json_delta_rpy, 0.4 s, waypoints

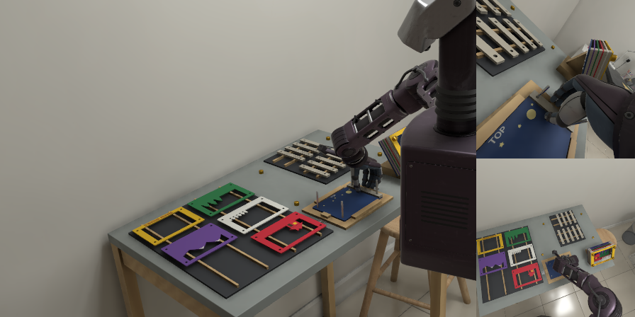R 412 -539 27, 5 -2 -100, -22 -97 0, 20, tips 12 22 105, 17 56 105, 3 55 105, -11 55 103, -24 52 92. Base. Camera -137 863 834, 51 -75 -42, -85 -51 -11

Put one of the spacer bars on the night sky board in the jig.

{"arm": {"position": {"x": 0.2, "y": -0.1, "z": 36.9}, "grip": 0.27, "thumb": {"thumb_x": -0.2, "thumb_y": -0.5, "thumb_z": 0.0}, "middle": {"middle_x": 0.0, "middle_y": 1.8, "middle_z": 1.0}, "ring": {"ring_x": 0.0, "ring_y": 3.1, "ring_z": 0.0}, "little": {"little_x": 0.0, "little_y": 7.1, "little_z": 0.0}}, "base": {"forward": 0.1, "left": -0.1, "turn_left": 0.0}}
